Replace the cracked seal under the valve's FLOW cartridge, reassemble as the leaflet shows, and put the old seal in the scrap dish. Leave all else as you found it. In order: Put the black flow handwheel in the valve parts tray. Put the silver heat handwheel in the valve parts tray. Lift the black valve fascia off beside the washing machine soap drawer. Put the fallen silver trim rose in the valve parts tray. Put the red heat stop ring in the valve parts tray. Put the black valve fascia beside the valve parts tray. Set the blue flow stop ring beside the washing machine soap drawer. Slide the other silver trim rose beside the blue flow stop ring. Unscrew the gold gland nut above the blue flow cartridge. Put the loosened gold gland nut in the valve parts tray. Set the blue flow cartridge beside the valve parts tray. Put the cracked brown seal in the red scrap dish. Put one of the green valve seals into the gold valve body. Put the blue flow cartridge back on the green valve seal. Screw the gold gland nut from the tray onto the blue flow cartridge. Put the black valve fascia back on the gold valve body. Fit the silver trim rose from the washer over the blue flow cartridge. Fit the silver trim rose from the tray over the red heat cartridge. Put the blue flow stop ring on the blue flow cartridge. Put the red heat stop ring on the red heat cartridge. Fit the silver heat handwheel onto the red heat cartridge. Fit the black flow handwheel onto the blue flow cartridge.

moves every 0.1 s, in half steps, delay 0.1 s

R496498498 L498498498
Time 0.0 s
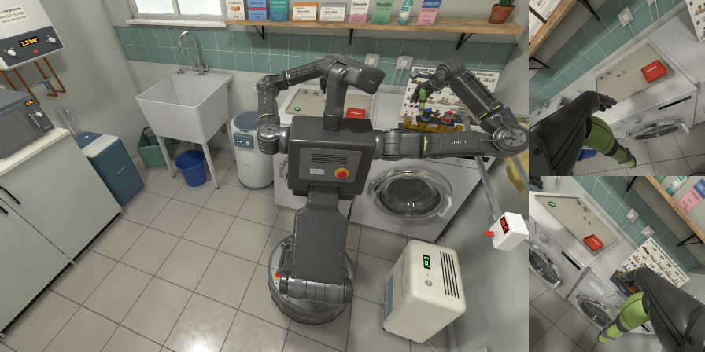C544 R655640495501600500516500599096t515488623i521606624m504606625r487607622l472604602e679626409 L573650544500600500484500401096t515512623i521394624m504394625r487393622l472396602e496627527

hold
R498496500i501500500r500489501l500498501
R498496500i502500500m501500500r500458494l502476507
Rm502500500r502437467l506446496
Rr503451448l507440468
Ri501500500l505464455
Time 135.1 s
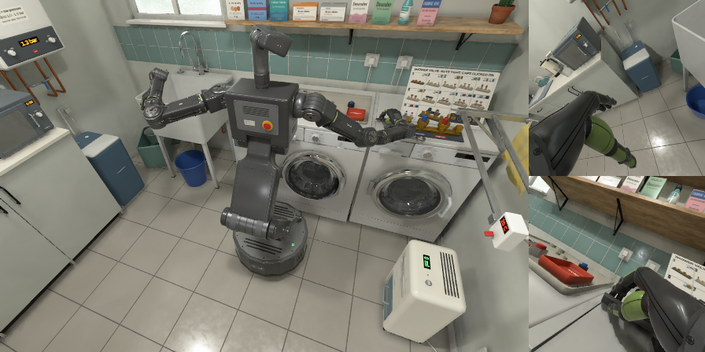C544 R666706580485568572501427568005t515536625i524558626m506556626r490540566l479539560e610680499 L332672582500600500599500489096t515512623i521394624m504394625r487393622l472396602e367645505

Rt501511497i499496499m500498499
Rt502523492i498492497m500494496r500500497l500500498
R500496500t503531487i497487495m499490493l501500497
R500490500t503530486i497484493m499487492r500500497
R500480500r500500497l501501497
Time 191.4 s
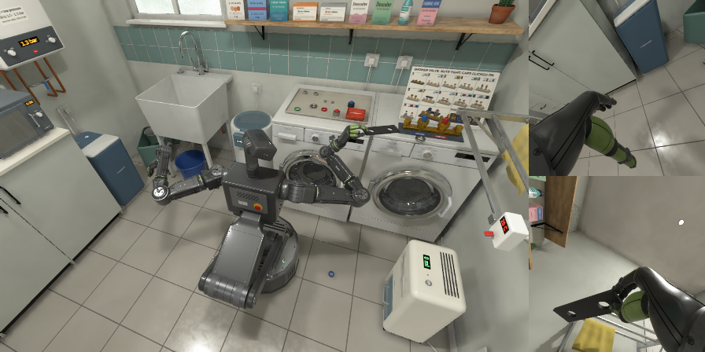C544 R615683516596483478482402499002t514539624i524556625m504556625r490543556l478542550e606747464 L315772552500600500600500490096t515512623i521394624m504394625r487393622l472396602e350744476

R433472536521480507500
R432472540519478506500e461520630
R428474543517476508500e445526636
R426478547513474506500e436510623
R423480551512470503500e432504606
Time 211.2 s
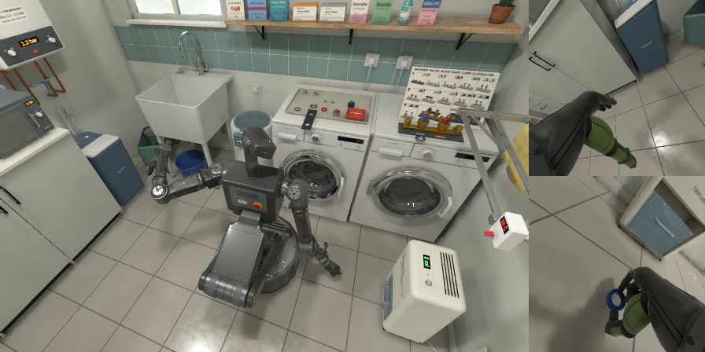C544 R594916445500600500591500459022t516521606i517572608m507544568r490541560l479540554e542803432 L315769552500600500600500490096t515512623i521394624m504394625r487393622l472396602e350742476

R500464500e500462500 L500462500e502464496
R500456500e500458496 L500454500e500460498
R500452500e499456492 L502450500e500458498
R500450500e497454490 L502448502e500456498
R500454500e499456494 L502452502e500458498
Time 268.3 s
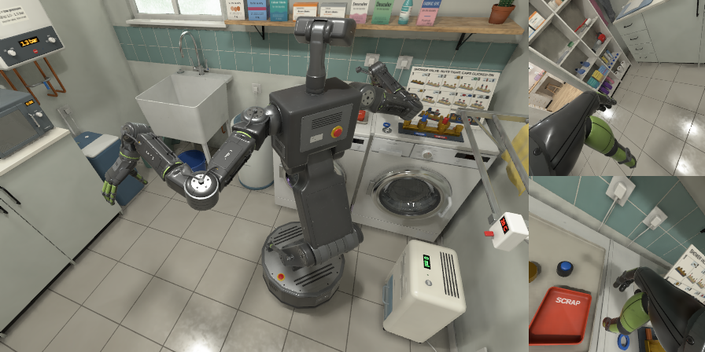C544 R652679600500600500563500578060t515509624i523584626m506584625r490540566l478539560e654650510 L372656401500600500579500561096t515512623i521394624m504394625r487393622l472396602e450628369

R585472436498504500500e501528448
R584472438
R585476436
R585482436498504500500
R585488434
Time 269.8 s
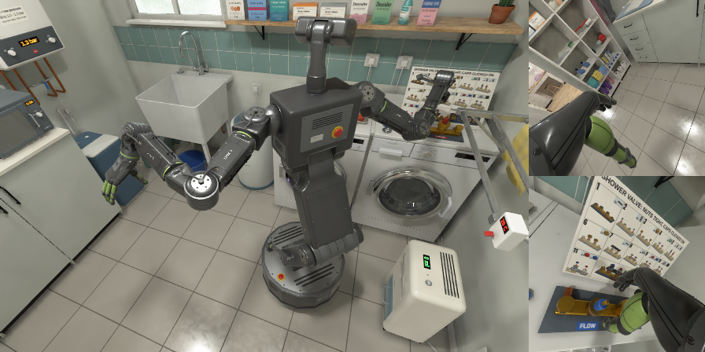C544 R709675556500600500567500575060t515509624i523584626m506584625r490540566l478539560e653661483 L372656401500600500579500561096t515512623i521394624m504394625r487393622l472396602e450628370

hold
Rt500503500i500499500m500498500
R497510506t500505500i500496500m500495500
R495526511t500505500
R495542511t500505500i500496500m500495500
R495552505t500501500i500499500m500499500
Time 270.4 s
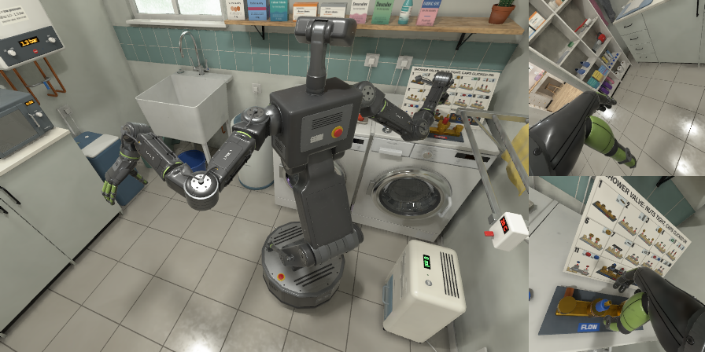C544 R709679557500600500567500575051t515514624i523580626m506580625r490540566l478539560e652663483 L372656401500600500579500561096t515512623i521394624m504394625r487393622l472396602e450628370

R498550502t500507499i500496499m500496499r500501499l501501499
R498540502t500501500i500499500m500499500r500501500l501500500
R498522502i500499500
R498508502r500500501
hold
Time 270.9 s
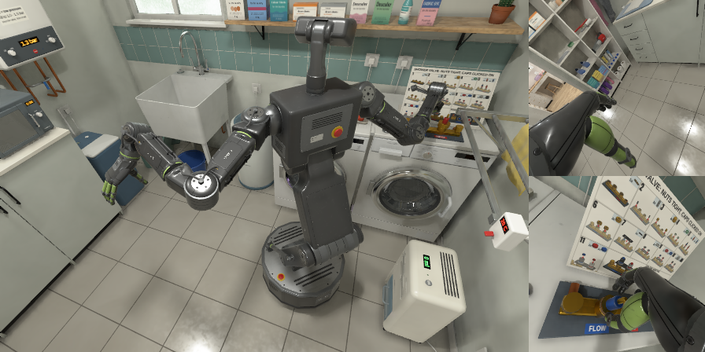C544 R709690558500600500567500574045t515517624i523578626m506577625r490541566l479539560e650667482 L372656401500600500579500561096t515512623i521394624m504394625r487393622l472396602e450628370

hold
R500500502t500508500i500491500m501492500
Rt500512500i500488500m501488500
R498502502t500512500i500487500m500488500
Rt500511500i500487500m500487500
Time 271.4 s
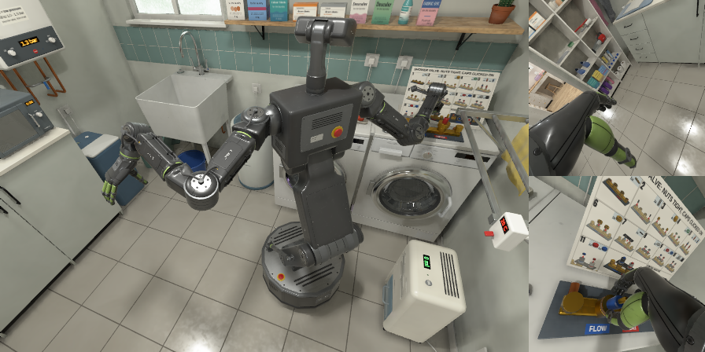C544 R709690558500600500567500574027t515525624i523568626m507568626r490540566l479539560e650667482 L372656401500600500579500561096t515512623i521394624m504394625r487393622l472396602e450628370

Rt500502500i500494500m500494500
Rm500499499
Rt501505498i500499499m499497498r500500499l500500499
Rt501511497i500497498m499495497r500500497l500500498
Rt501509498m500496498l501500497
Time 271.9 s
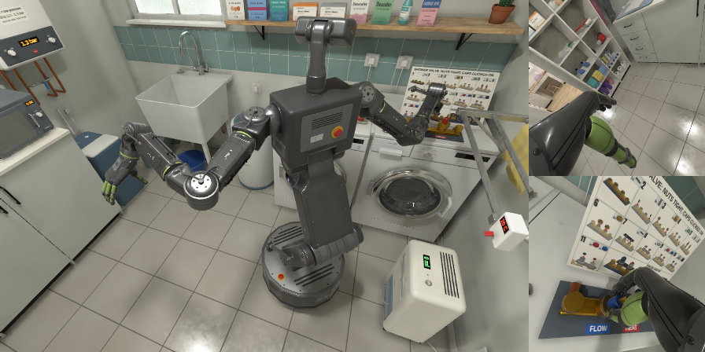C544 R709691558500600500567500574017t515529624i524559625m506563626r490540565l479539559e649667482 L372656401500600500579500561096t515512623i521394624m504394625r487393622l472396602e450628370

Rt500507498r500500497e495508509
Rm500495498r500500497l501500497e485520522
Rr500500497e480524532
R498500504i499498500r500500497l500500498e480522534
R498498504r500500497l500500498e482520534
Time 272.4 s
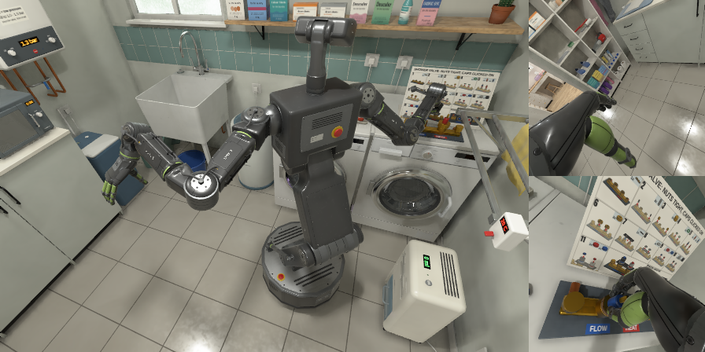C544 R709690558500600500567500574017t515529624i524559625m506563625r490540561l480539555e647671486 L372656401500600500579500561096t515512623i521394624m504394625r487393622l472396602e450628370

R498484504e491508525
R500466502r500501498l500501498e504492513
R500450502
R498444502t500508498l500501499
R493432511t500509498r499501499l500501499
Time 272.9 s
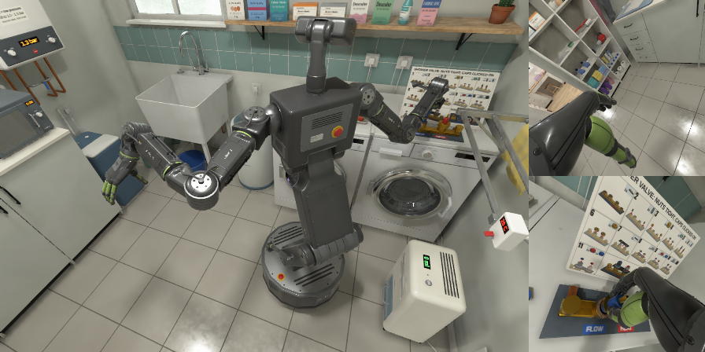C544 R709683558500600500567500574017t515529624i523559625m506563625r491541558l479540552e645671492 L372656401500600500579500561096t515512623i521394624m504394625r487393622l472396602e450628370

R485420524t500510498i500497499m500494498
R468428546r500501499l500501499
R451446566r500501499l500501499
R442468577t500510497
R437486583r500501499
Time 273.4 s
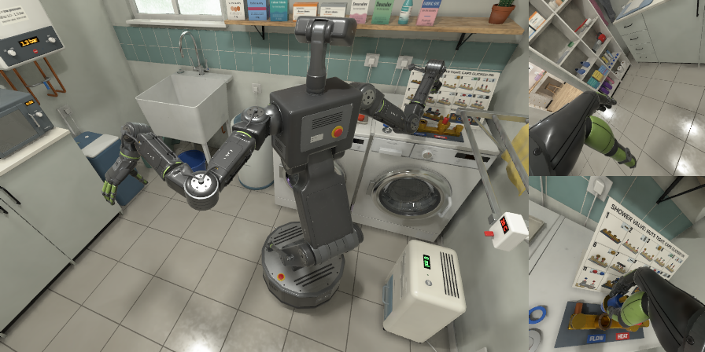C544 R700666569500600500567500574016t515530624i524559625m506563626r490542556l478542551e650663499 L372656401500600500579500561096t515512623i521394624m504394625r487393622l472396602e450628370

R435500587e502484532
R437504585
R437510583
R437516583
R437524583
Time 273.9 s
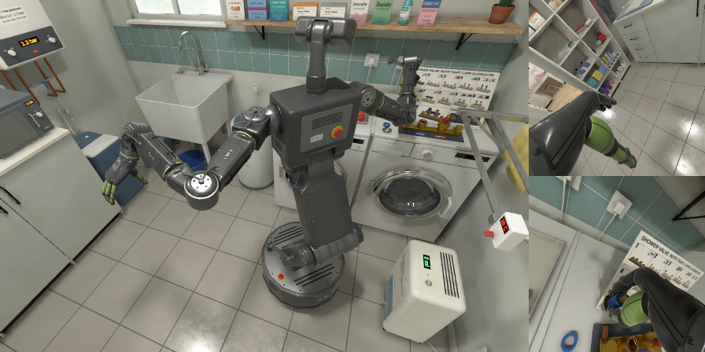C544 R683667592500600499567500574016t515530624i524559625m506563626r490543556l478542551e650659509 L372656401500600500579500561096t515512623i521394624m504394625r487393622l472396602e450628370

R437530583502498500500e493480539
R437534583
R437534583
R437534581e462500562
R435532581e449508566
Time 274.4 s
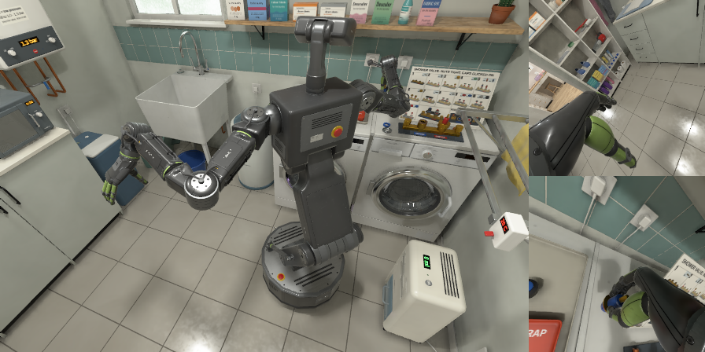C544 R667677613500600499567500574016t515530624i524559625m506563626r490543556l478542551e647653522 L372656401500600500579500561096t515512623i521394624m504394625r487393622l472396602e450628370

R435538581502498500500
R438544577
R450554564
R462566548502498498500
R476562527
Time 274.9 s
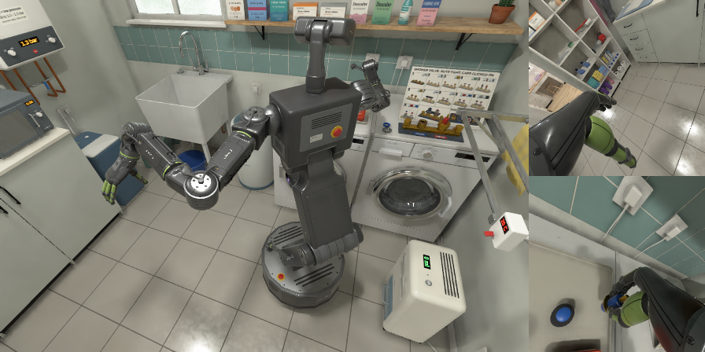C544 R653690632500600499567501574016t515530624i524559625m506563626r490543556l478542551e631655539 L372656402500600500579500561096t515512623i521394624m504394625r487393622l472396602e450628370

R489548511
R496534503
R498526500
R500514498t499509498i499496499m500492497
hold
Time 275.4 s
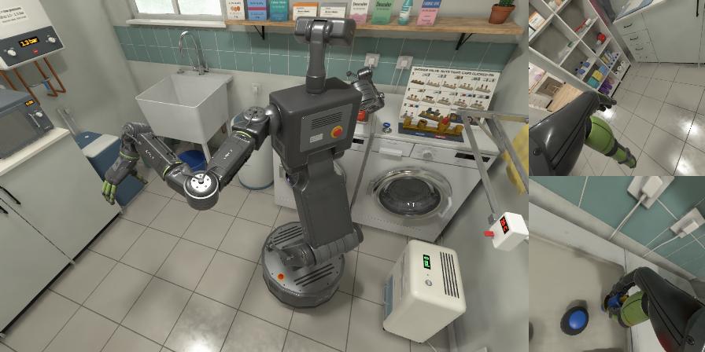C544 R651700635500600500567499574016t515530624i524559625m506563625r490543556l478542551e626658541 L372656401500600500579500561096t515512623i521394624m504394625r487393622l472396602e450628370

hold
hold
Rt500506498i499499499m500496498
R500506500t500501500i500500499m500499500
Rt500499500i500502500m500502500
R500500498t500497500i500504500m500504500
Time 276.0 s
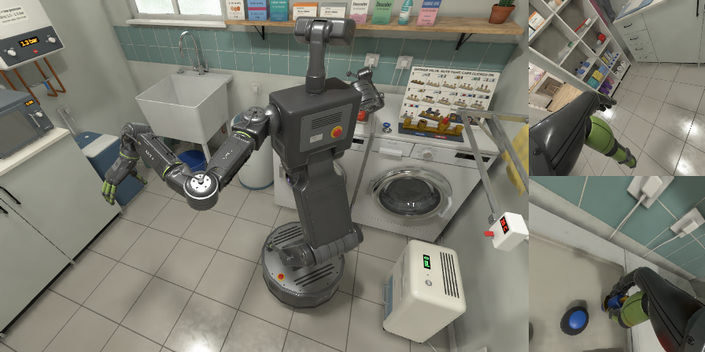C544 R651700635500600500567499574017t515528624i524559624m507563625r490543556l478542551e626658541 L372656401500600500579500561096t515512623i521394624m504394625r487393622l472396602e450628370

R500480498t500493500i500511501m500508500r500499501l500499501
R500456500t500481500i500522501m500519500r500499502
R502434498t500485500m500516500r500498506l500499504
R507422491r500499505
R527432465m500502500l501499506
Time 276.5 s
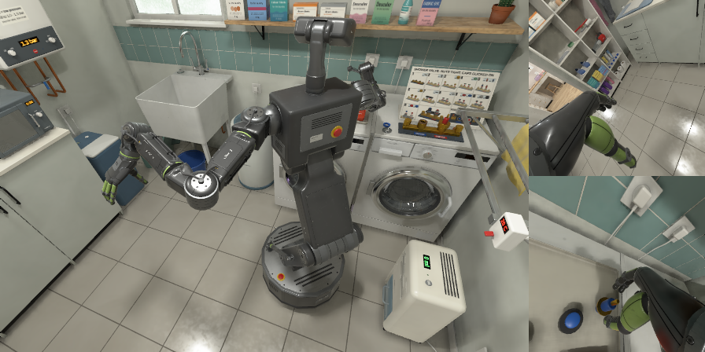C544 R651690635501600500567499574055t515512624i524581626m507582625r490541560l478540553e627656541 L372656402500600500579500561096t515512623i521394624m504394625r487393622l472396602e450628370

R548452438r500500502
R562470421498502502500r500500502l501499504
R567482416r500500502
R565486415r500500502
R565486415r500500502
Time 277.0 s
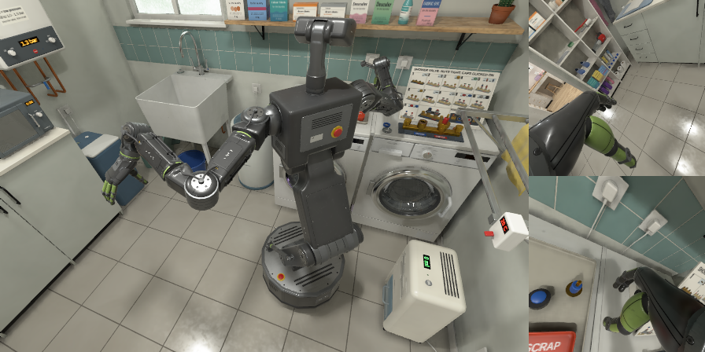C544 R665679617500600500567500574057t515510624i524582626m507583625r490541564l479539559e642655528 L372656401500600500579500561096t515512623i521394624m504394625r487393622l472396602e450628370

R563486417
R563486417
R565488417
R565492417
R563494417498502500500
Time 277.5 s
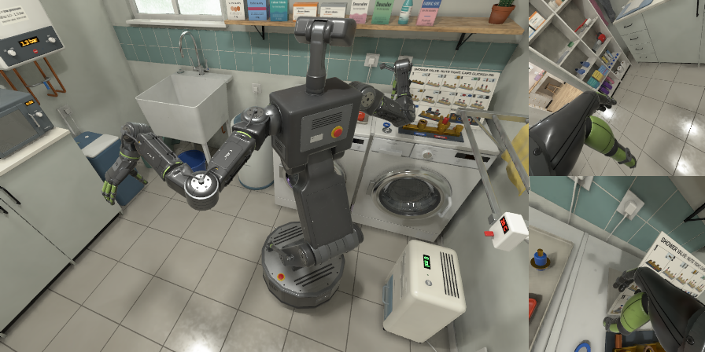C544 R681675594500600501566499575057t515510624i524582626m507583625r490541565l479539560e650659510 L372656401500600500579500561096t515512623i521394624m504394625r487393622l472396602e450628370

R563496415
R563498417
R561502419
R561506419
R558512421
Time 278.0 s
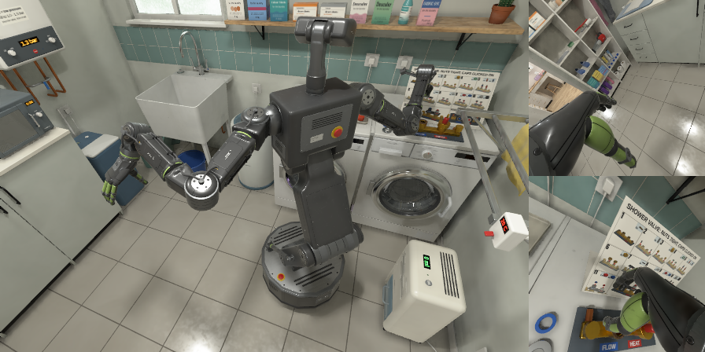C544 R699674571500600501567499575057t515510624i524582626m507583625r490541565l479539560e650665497 L372656401500600500579500561096t515512623i521394624m504394625r487393622l472396602e450628370

R549532434
R539550448
R522550472
R505540493
R498522502
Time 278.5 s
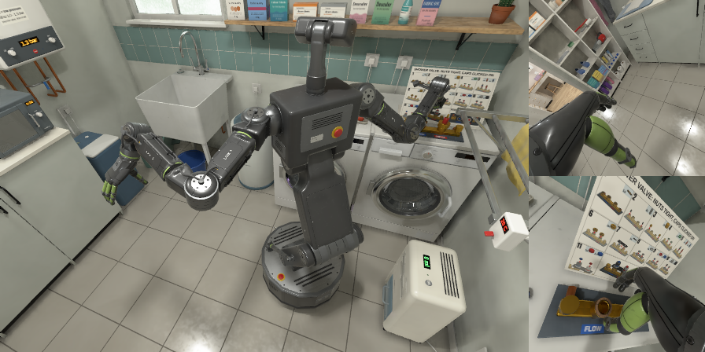C544 R709685557500600500567500574057t515510624i524582626m507583625r490541565l479539560e648669489 L372656401500600500579500561096t515512623i521394624m504394625r487393622l472396602e450628370

hold
hold
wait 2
R498518500
R498538500
R498544500
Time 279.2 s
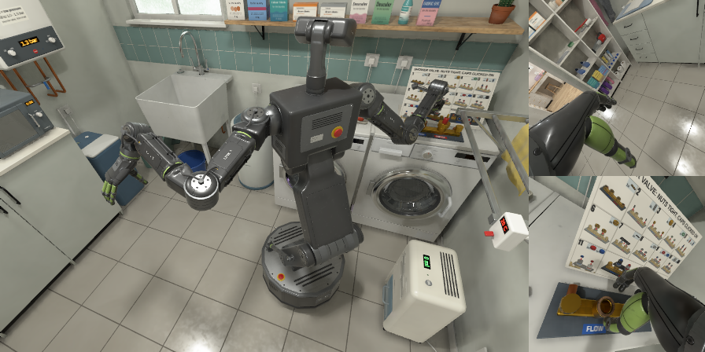C544 R709688557501600500567500574057t515510624i524582626m507583625r490541565l479539560e646671488 L372656401500600500579500561096t515512623i521394624m504394625r487393622l472396602e450628370

R498536502
R498520502
hold
hold
R498500502t500506500i500494500m500494500
Rt500512500i500488500m500488500
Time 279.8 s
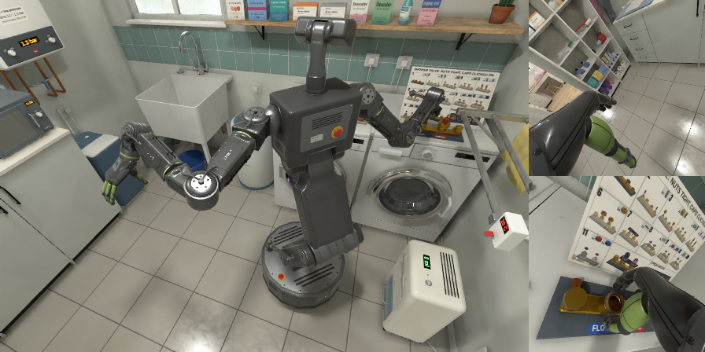C544 R709696557501600500567500574057t515510624i524582626m507583625r490541565l479539560e644674487 L372656401500600500579500561096t515512623i521394624m504394625r487393622l472396602e450628370

R500500502t500512500i500488500m500488500
R500498502t500511500i500494500m500495500
Rt500499500
Rt501503499i500498499m499497499l500500499
Rt501506499i500496499m499496499r500500497l500500497
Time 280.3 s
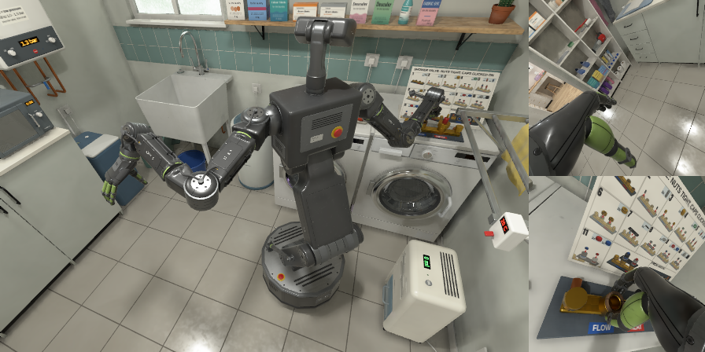C544 R709696557501600500567500574038t515519625i524571626m507573626r490541565l479539560e644674487 L372656401500600500579500561096t515512623i521394624m504394625r487393622l472396602e450628370

Ri500497499
R500496502t500507499i499496500m500496499r500500497l501500497
R500482502i499497500r500500497l501501498
R498464502t500506499l500501498
R493442505t500505499r499501498
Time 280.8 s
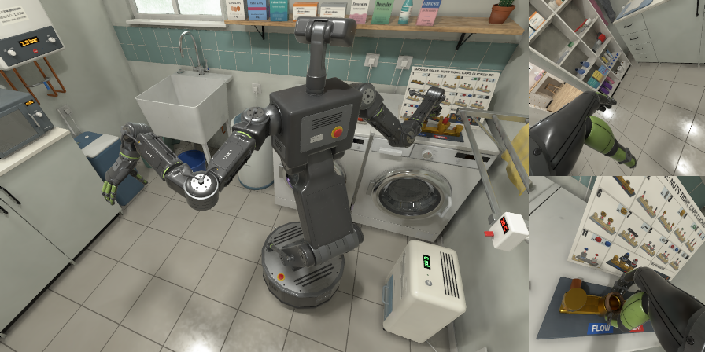C544 R709694557501600500567500574036t515519624i523570626m506571625r491541562l479539556e644673487 L372656401500600500579500561096t515512623i521394624m504394625r487393622l472396602e450628370

R487424510t500504499i500498499m500498499
R463422524
R439432537
R419454550e502494518
R410480557e496500518
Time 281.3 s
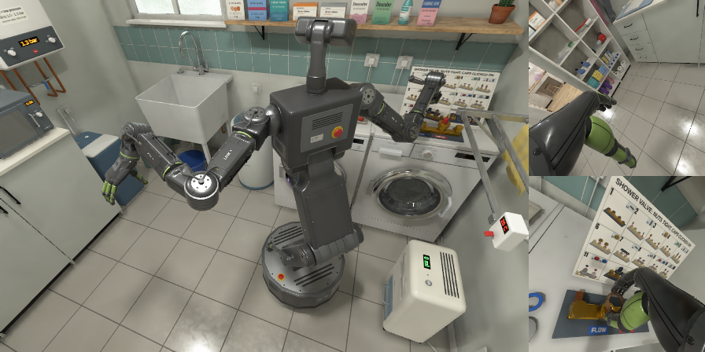C544 R701676562501600500567499574036t515519624i524570625m506571625r490541560l479540554e648669491 L372656401500600500579500561096t515512623i521394624m504394625r487393622l472396602e450628370

R408494557500500502500e492506519
R406500557e491506525
R406504557e493506527
R406506557e492502531
R406510559e490500535
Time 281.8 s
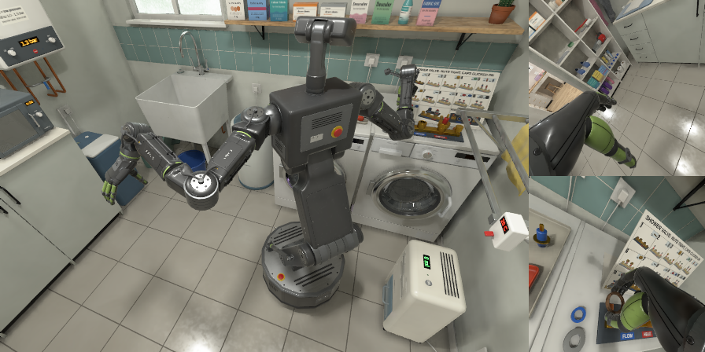C544 R676675577500600500567500574036t515519624i524570625m506571625r490541560l479540554e646670497 L372656401500600500579500561096t515512623i521394624m504394625r487393622l472396602e450628370

R406512559e489498537
R406516559e489498541
R406516557
R406522557
R411530553502498500500
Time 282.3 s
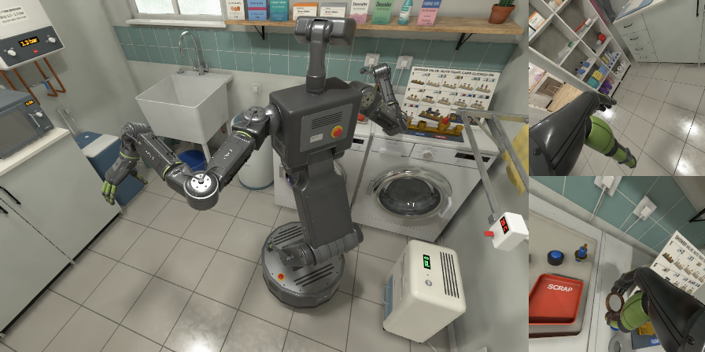C544 R650679592500600499567500574036t515519624i524570625m506571625r490541560l479540554e643669508 L372656401500600500579500561096t515512623i521394624m504394625r487393622l472396602e450628370

R426548545
R441562535t499505500r500500501
R465560520
R487546506
R500526500
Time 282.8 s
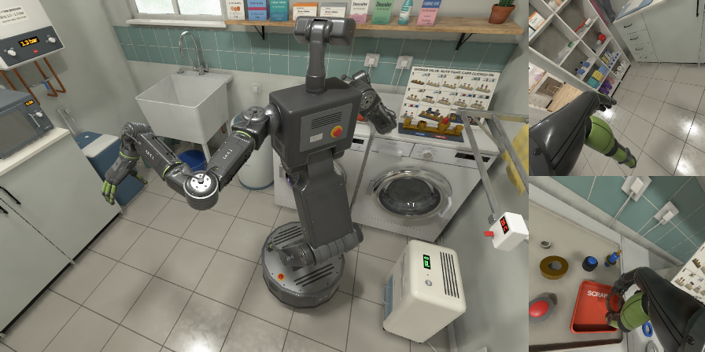C544 R633693602501600500567500574036t514519624i524570625m506571625r490541560l479540554e635673515 L372656401500600500579500561096t515512623i521394624m504394625r487393622l472396602e450628370

hold
hold
hold
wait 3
R502500500
hold
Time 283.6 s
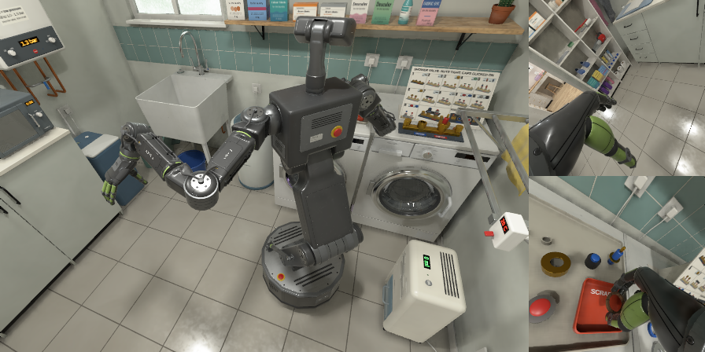C544 R633696602500600500567500574036t514519625i524570625m506571625r490541561l479540555e635674514 L372656401500600500579500561096t515512623i521394624m504394625r487393622l472396602e450628370

hold
hold
R497512506
R495526509
R497540508e497506496
R500544504
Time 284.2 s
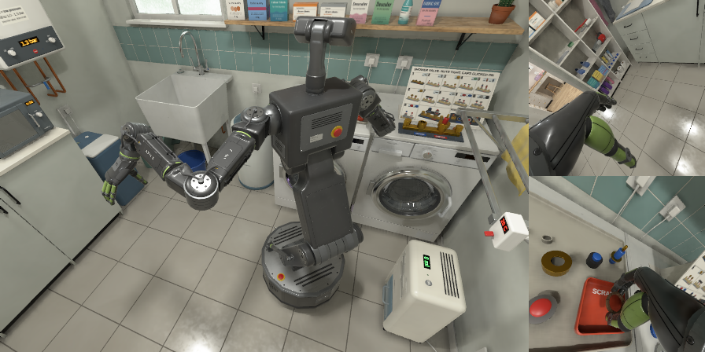C544 R632699603500600500567500574036t514519625i524570625m506571625r490541561l479540555e634675514 L372656401500600500579500561096t515512623i521394624m504394625r487393622l472396602e450628370

R500538500
R500528500
R500516500t501505499
hold
hold
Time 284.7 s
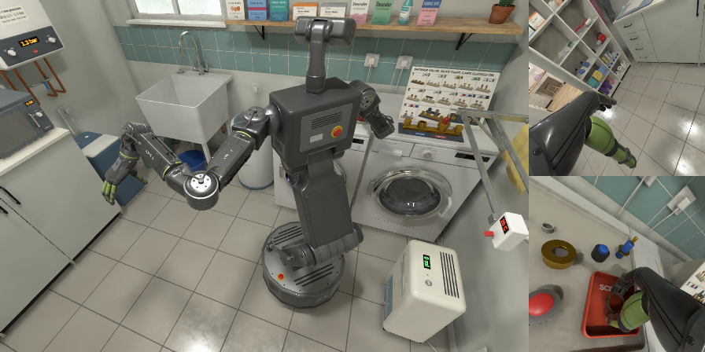C544 R632708603500600500567500574036t514519624i524570625m506571625r490541561l479540555e633677512 L372656401500600500579500561096t515512623i521394624m504394625r487393622l472396602e450628370

hold
Rt500502500i500499500m500499500
R502498502t499500500i500499500m500499500
R502496502t500498500i500502500m500502500
R500492502t500496500i500505500m500504500
R500476500m500504500
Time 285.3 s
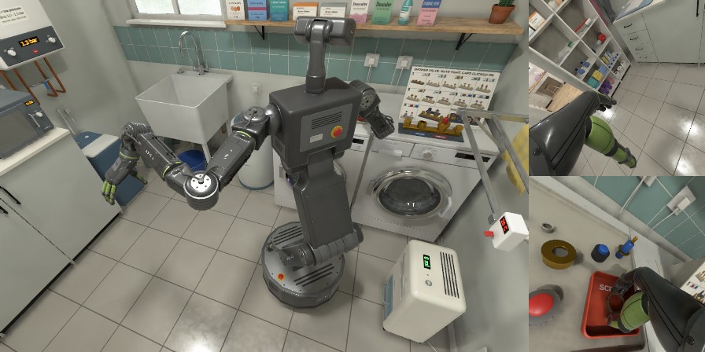C544 R632708603500600500567500574038t514518624i524570625m506572625r490541561l479540555e633677512 L372656401500600500579500561096t515512623i521394624m504394625r487393622l472396602e450628370

R500456500t501499500i500505500m500503500r500500502l500500501
R498430504500498500500m500502500l500499502
R491414505500494500500r500500502l501499503
R475414509500486500500r500500502
R454426516498478500500r500500502l500500502
